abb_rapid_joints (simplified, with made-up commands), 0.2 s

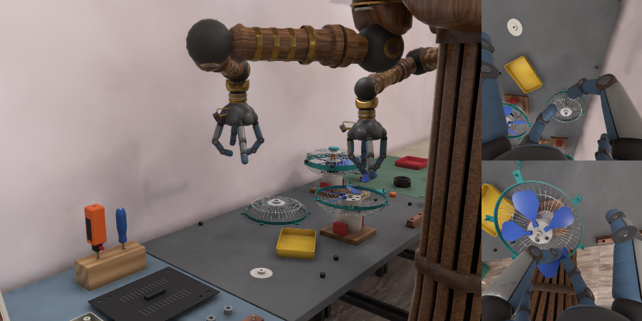R joints 24 85 -110 135 78 -77 -121, 346 4 234, -12 1 -99, -59 -81 6, 6, tips 0 -13 178, 116 0 177, 0 13 178, -117 0 177. L joints 83 92 -101 126 86 -79 -67, 501 438 299, 0 0 -100, 33 94 -1, 34, tips 0 27 163, 146 0 157, 0 -27 162, -144 0 159. Torso joints 474. Base. Camera -850 1142 653, 86 -45 -24, -47 -88 0
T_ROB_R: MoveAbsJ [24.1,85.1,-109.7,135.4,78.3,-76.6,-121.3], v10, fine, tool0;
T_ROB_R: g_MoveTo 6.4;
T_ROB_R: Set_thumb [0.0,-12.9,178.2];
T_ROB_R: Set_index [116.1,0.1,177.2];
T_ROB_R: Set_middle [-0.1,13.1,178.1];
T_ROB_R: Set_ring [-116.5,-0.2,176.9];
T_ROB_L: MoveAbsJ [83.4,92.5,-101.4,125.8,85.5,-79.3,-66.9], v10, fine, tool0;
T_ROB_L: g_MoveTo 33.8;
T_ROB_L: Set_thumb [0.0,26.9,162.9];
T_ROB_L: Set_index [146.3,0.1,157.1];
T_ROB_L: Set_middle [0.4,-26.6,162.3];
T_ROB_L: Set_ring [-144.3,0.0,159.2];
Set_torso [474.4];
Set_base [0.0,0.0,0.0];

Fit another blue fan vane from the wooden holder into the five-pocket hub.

T_ROB_R: MoveAbsJ [16.8,84.5,-107.3,130.6,81.9,-75.9,-136.5], v300, fine, tool0;
T_ROB_R: g_MoveTo 0.0;
T_ROB_R: Set_thumb [0.0,-3.3,172.8];
T_ROB_R: Set_index [115.7,0.1,177.4];
T_ROB_R: Set_middle [0.0,-0.6,170.0];
T_ROB_R: Set_ring [-116.2,-0.2,177.1];
T_ROB_L: g_MoveTo 34.1;
T_ROB_L: Set_thumb [0.0,27.2,162.7];
T_ROB_L: Set_index [146.1,0.1,157.2];
T_ROB_L: Set_middle [0.4,-26.9,162.5];
T_ROB_L: Set_ring [-146.4,0.0,157.0];
Set_base [0.1,0.0,0.0];
